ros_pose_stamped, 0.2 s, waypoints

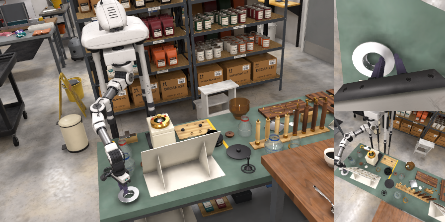R 884 -137 27, -1 0 -100, -86 -50 1, 28. Base. Camera 2107 -46 1117, -87 14 -48, 22 97 -12
pose: {position: {x: 0.8835, y: -0.1367, z: 0.0266}, orientation: {x: 0.867, y: -0.498, z: -0.006, w: 0.003}}
gripper: {position: 0.0275}
base: {forward: 0.0000, left: 0.0000, turn_left: 0.000}

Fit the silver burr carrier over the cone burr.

pose: {position: {x: 0.8774, y: -0.1321, z: 0.0685}, orientation: {x: 0.867, y: -0.498, z: -0.006, w: 0.004}}
gripper: {position: 0.0014}
base: {forward: -0.0006, left: 0.0004, turn_left: 0.000}
